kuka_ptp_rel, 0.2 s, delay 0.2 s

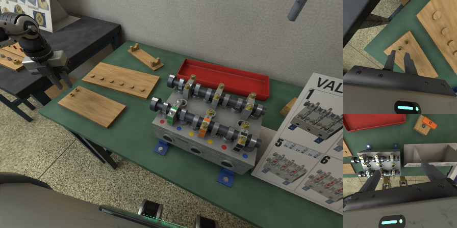R joints 129 33 -109 82 -59 98 -134, 468 -178 359, 0 0 -100, 0 -100 0, 110. L joints 77 74 -88 76 -91 78 -152, 430 514 73, 0 0 -100, 44 -90 0, 25. Torso joints 387. Base. Head 14 53. Camera 111 19 471, 58 15 -80, 25 -97 0

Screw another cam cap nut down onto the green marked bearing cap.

R: PTP_REL {A1 -0.01, A2 -0.05, A3 0.00, A4 -0.04, A5 0.00, A6 0.01, A7 0.00}
L: PTP_REL {A1 -1.53, A2 -0.79, A3 -0.54, A4 -0.72, A5 -0.36, A6 -1.88, A7 1.26}
